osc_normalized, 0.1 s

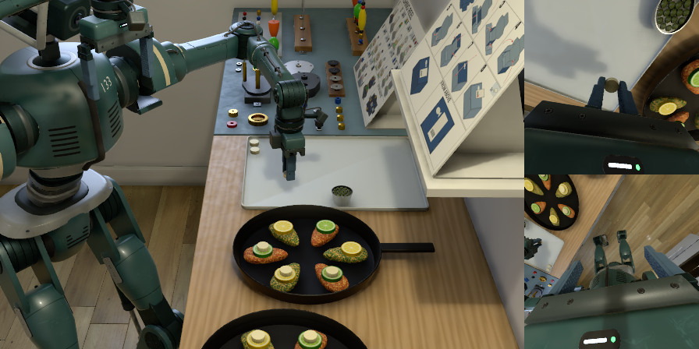R 346 -67 475, 0 0 -100, 0 -100 0, 110. L 346 397 71, 0 0 -100, 81 -58 0, 24. Base. Camera 1304 -783 1014, -56 63 -53, 75 66 -1

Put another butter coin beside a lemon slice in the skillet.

[0.000, 0.000, 0.000, 0.000, 0.000, 0.000, -1.00, 0.134, -0.053, 0.003, 0.000, 0.000, 0.000, 0.60, 0.000, 0.000, 0.000]
